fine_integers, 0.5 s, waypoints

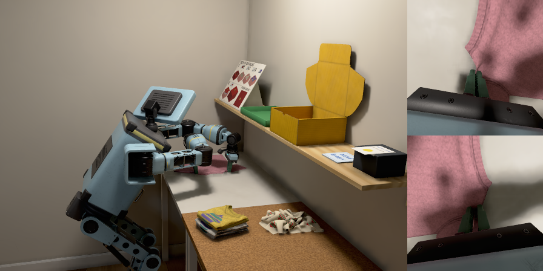R 433 164 816, 16 0 -99, 1 -100 0, 12. L 639 150 815, -8 12 -99, 1 99 12, 3. Base. Camera -78 -2031 1636, 24 94 -25, 97 -24 1
43295,16373,81558,31294,101,2540,1192,63925,14971,81472,-43,-30573,-1876,265,0,0,0

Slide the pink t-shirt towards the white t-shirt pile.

43309,16835,81341,31304,91,2521,590,63954,14995,81368,-45,-30567,-1867,0,-2,11,2
